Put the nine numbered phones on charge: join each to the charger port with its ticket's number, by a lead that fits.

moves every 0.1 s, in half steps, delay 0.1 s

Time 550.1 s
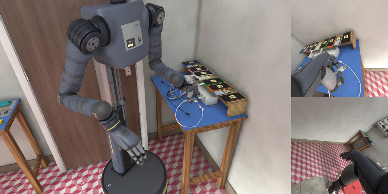C533 R477651387500600500587500451096t515488623i521606624m504606625r487607622l472604602e398619449 L564664492518598492430507429001t518464606i519441608m506455563r490457556l478459551e509626552

L520544556503462503500e495502495
L522542556504462501500e495502493
L520542556504462501500
L520542556504462501500
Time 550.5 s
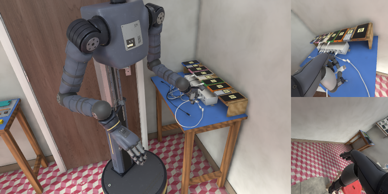C533 R477651387500600500587500451096t515488623i521606624m504606625r487607622l472604602e398619449 L569675505517599501456509411001t518464606i519441608m506455563r490457556l478459551e507627550

L522540558506462501500
L522538558505462503500
L524538557503464503500
L524538557504464501500
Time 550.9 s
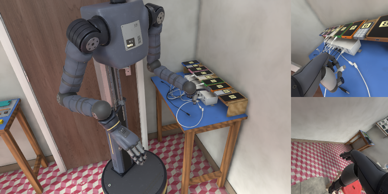C533 R476651387500600500587500451096t515488623i521606624m504606625r487607622l472604602e398619449 L572683517514599508479511403001t518464606i519441608m506455563r490457556l478459551e507627548

L524538559504462501500e524502485
L524538557504462501500e530502484
L525538555504464501500e533502483
L523534546504470501500e533500481
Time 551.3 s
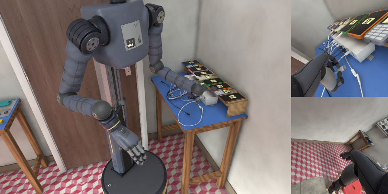C533 R476651387500600500587500451096t515488623i521606624m504606625r487607622l472604602e398620449 L578692530510598515509514401001t518464606i519441608m506455563r490457556l478459551e514628543

L522528538502476500500
L521520525502486500500
L519512515
L515506507
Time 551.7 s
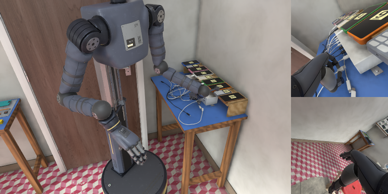C533 R477651387500600500587500451096t515488623i521606624m504606625r487607622l472604602e398619449 L582698538507598518524516404001t518464606i519441608m506455563r490457556l478459551e519628540

hold
hold
L502500498
hold
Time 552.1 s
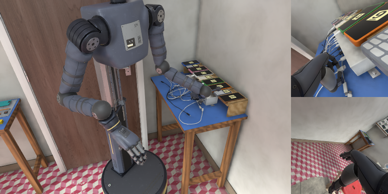C533 R477651387500600500587500451096t515488623i521606624m504606625r487607622l472604602e398619449 L584698538507598518524516404001t518464606i519441608m506455563r490457556l478459551e520627540

L500500500
hold
hold
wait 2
L510500500500500508500
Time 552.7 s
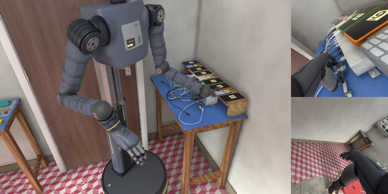C533 R476651387500600500587500451096t515488623i521606624m504606625r487607622l472604602e398619449 L584698538507598518523516404001t518464606i519441608m506455563r490457556l478459551e520627540

L518498502499500514500
L518496502499500514500
L512498501
L510500502
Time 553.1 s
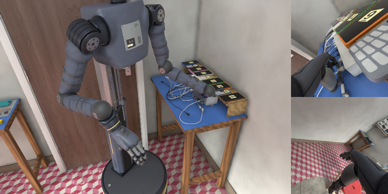C533 R477651387500600500587500451096t515488623i521606624m504606625r487607622l472604602e398619449 L586698538499598518522517404001t518464606i519441608m506455563r490457556l478459551e525627539

L510500502
L508498502500498500500
L506498501500494502500
L508500502500492500500
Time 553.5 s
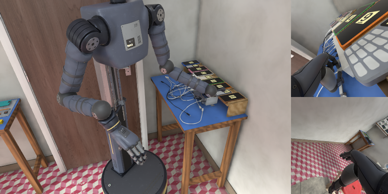C533 R476651387500600500587500451096t515488623i521606624m504606625r487607622l472604602e398619449 L588698539498598517524517404001t517464606i519441608m506455563r490457556l478459551e528626537

L510500502500492500500
L510500502500492500500
L510500502500492500500
hold
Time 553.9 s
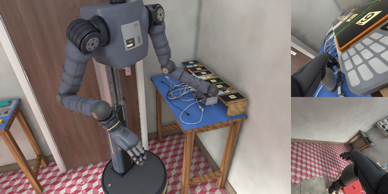C533 R476651387500600500587500451096t515488623i521606624m504606625r487607622l472604602e398619449 L589698539496598517529518406001t516464605i519441609m506455563r490457556l478459551e530626536

Lt504487493i503516488
hold
hold
L509498504495500497500
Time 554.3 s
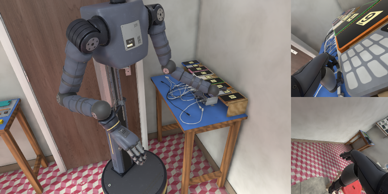C533 R476651387500600500587500451096t515488623i521606624m504606625r487607622l472604602e398619449 L589698539496598517530518406001t516464605i519441608m506455563r490457556l478459551e530626535

L509498506489498495500
L509498506486498497500
L509498504488498497500
L509498504502498500500
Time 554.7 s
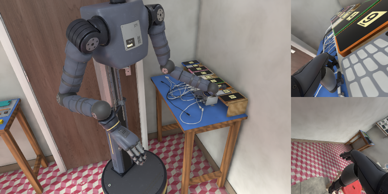C533 R476651387500600500587500451096t515488623i521606624m504606625r487607622l472604602e398619449 L589698539498600509531509406002t516465606i519441608m506455563r490457556l478459551e528626538

L510500502518500504500
L510500500525500506500t505486493i503516489
L510498500526498504500
L510498502510498500500
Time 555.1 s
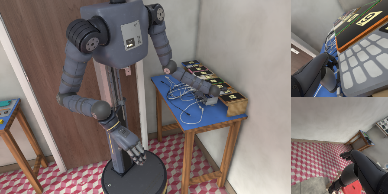C533 R476651387500600500587500451096t515488623i521606624m504606625r487607622l472604602e398619449 L589698539495597522531522408002t516465605i518441608m506455563r490457556l478459551e532625534

L509498506493498496500
L508498508486498497500
L509498506490500498500
L509500506495500497500
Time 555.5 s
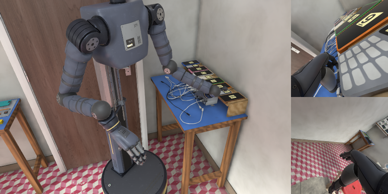C533 R476651387500600500587500451096t515488623i521606624m504606625r487607622l472604602e398619449 L589698539495598518533519407002t517465605i518442608m506455563r490457556l478459551e532625534

hold
hold
hold
L511498506500504500500t505483492i504517488
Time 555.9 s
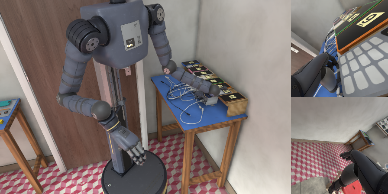C533 R476651387500600500587500451096t515488623i521606624m504606625r487607622l472604602e398619449 L589698539496598517533517407002t517465605i518442608m506455563r490457556l478459551e531625535

L513498505500508500500t505482491i504518487
L515498507i505519486
L517498508t506482491
L517500506500498498500
